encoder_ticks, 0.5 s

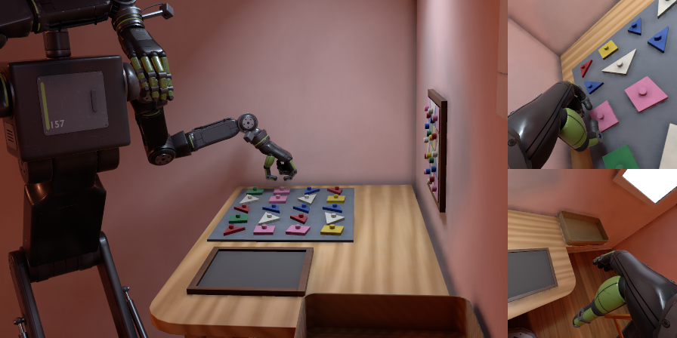R joints 117 6 -81 97 -99 98 -91, 419 76 1198, 0 0 -100, 100 0 0, 96, tips 15 -12 123, 21 106 124, 4 106 125, -13 107 122, -28 104 102. L joints -40 17 81 99 55 -69 -19, 33 668 825, -1 0 -100, -67 -74 1, 10, tips 17 -29 105, 18 -64 106, 6 -44 73, -10 -40 65, -21 -39 58. Torso joints 440. Base. Camera 1556 -438 1311, -81 54 -23, 56 83 -6
3384,2115,1121,3147,926,3168,1017,96,15,-12,123,21,106,124,4,106,125,-13,107,122,-28,104,102,1594,2238,2974,3174,2670,1266,1829,10,17,-29,105,18,-64,106,6,-44,73,-10,-40,65,-21,-39,58,440,0,0,2048

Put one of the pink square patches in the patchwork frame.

3384,2115,1121,3147,926,3168,1017,96,15,-12,123,21,106,124,4,106,125,-13,107,122,-28,104,102,1601,2234,2965,3162,2665,1279,1819,14,17,-26,107,17,-68,108,6,-44,74,-10,-40,66,-21,-39,59,440,0,0,2048
